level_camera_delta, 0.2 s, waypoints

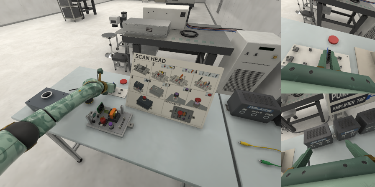R 590 344 248, 31 65 70, 92 0 -40, 110. L -176 484 579, 25 57 78, 95 1 -31, 11. Base. Camera 531, 0 69 72, 100 0 0

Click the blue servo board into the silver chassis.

R500500500 L500499500500500500489 B500500500
